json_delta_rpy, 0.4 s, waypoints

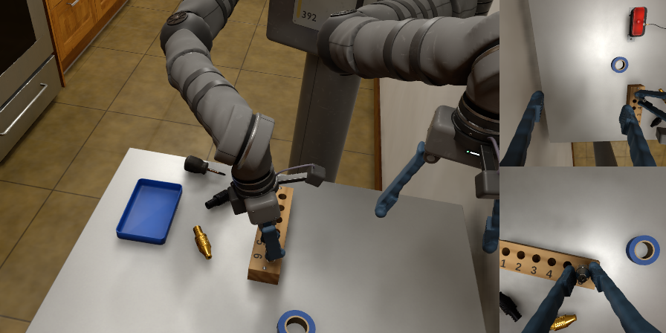R 581 116 79, -16 20 -97, 77 64 0, 22. L 589 340 281, 0 0 -100, 11 -99 0, 124. Camera 1099 304 759, -67 -31 -68, -48 88 7

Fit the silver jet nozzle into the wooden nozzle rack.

{"right": {"position": {"x": -0.1, "y": 0.0, "z": -11.3}, "rotation": {"roll": -0.1, "pitch": 0.0, "yaw": 0.0}, "grip": 0.00}}
